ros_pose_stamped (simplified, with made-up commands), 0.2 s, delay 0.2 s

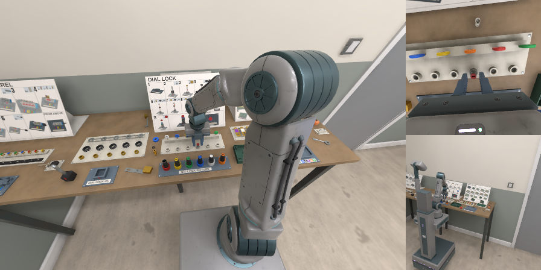R 444 115 41, 1 0 -100, 1 -100 0, 27. Base. Head -7 46. Camera 3 141 562, 69 -8 -72, -11 -99 0
pose: {position: {x: 0.4442, y: 0.1154, z: 0.0411}, orientation: {x: -1.000, y: -0.006, z: -0.004, w: 0.002}}
gripper: {position: 0.0271}
base: {forward: 0.0000, left: 0.0000, turn_left: 0.000}
head: {pan: -0.115, tilt: 0.808}

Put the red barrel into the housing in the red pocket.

pose: {position: {x: 0.4441, y: 0.1145, z: 0.0420}, orientation: {x: -1.000, y: -0.006, z: -0.004, w: 0.003}}
gripper: {position: 0.0000}
head: {pan: -0.114, tilt: 0.808}
